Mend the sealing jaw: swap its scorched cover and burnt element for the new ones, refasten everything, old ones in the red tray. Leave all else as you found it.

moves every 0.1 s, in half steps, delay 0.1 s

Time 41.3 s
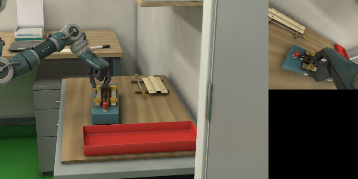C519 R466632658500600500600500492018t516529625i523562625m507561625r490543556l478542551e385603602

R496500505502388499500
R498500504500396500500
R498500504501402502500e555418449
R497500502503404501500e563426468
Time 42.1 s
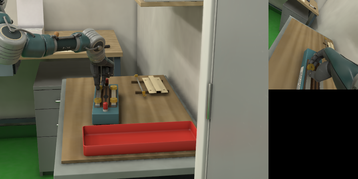C519 R466632658500600500515500599017t514529625i524562625m507561625r490543556l478542551e406573579

R495502503500384500500
R495502503498384501500e578496571
R495502503498384501500e578484571
R494500502498384501500
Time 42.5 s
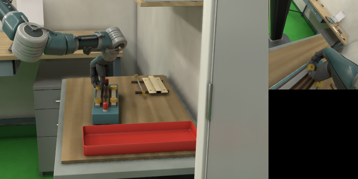C519 R466632658501600501438500578017t514529625i524562625m507561625r490543556l478542551e421574592

R494500502497384499500
R496502501497384499500t500510498i499496499m500496499e555470562
R496502501497384499500t500501500i500499500m500499500
R496500501497434499500t500499500i500501500m500501500
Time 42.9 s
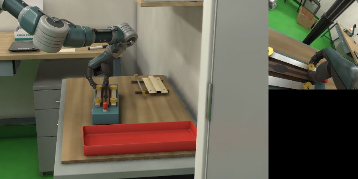C519 R465632658501600501400501506018t514529625i524562625m507561625r490543556l478542551e434569605

R496502501498524501500t500499500i500502500m500502500e498500494
R497502499500588500500t500498500i500502500m500503500
R498500501500612500500t500498500i500503500m500503500
R497498502501616502500t502497500i500504500m500505500r500500503l500499503
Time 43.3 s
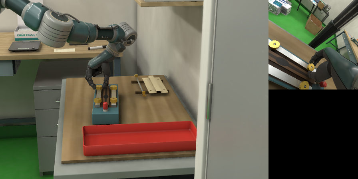C519 R465633658501600500400501506023t513526625i524564625m507564626r490543556l478542551e434568605

R498498504501616502500t502498499r500499503
R498500504500616500500r500498507l501498506e436502425
R498500504500616500500t500501500i500501500r500499504l500499503
R499498503502614499500t500501500r500500504l500500503
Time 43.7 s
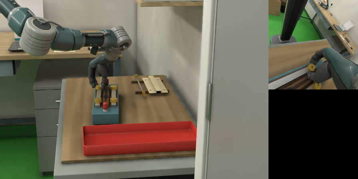C519 R465633658500600499438501578029t515524624i524568625m507568626r490541560l478540554e423570591

R499498503502612499500r500500502l500500502
R499498503502608499500r500500502
R498498504502600499500r500500502e439506466
R496498505502594499500l501500501e434538486
